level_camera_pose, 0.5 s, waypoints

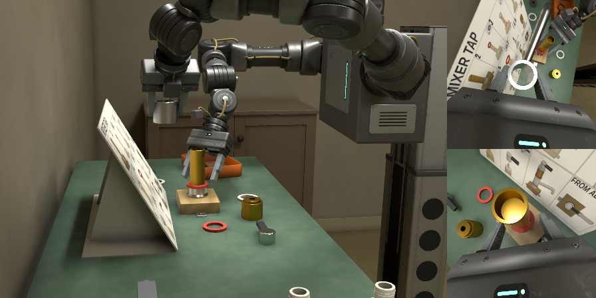R -57 380 1374, -27 79 -55, -90 0 44, 72. L -119 176 1150, -16 79 59, 97 0 25, 51. Base. Camera 1281, 0 22 98, 100 -1 0
R486595594473579445410500544072 L470544538484579559597500525051 B500500500

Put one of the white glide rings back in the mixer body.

R495589606482578441404500528072 L470544538484579560597500525041
